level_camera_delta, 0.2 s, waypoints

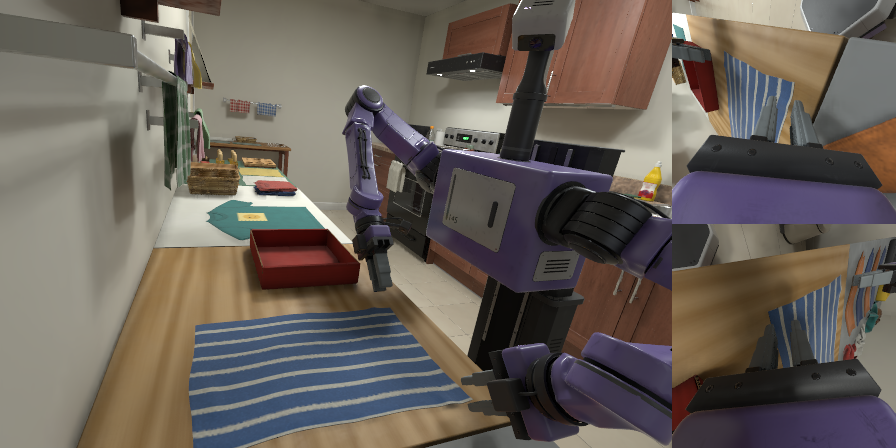R 138 342 692, 23 71 -67, 23 -71 -67, 22. L 238 349 396, -23 70 67, 23 71 -67, 22. Base. Camera 393, 3 30 95, 99 -11 0

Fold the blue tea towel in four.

R495496497502493502503 L495495498497506501503 B500500500
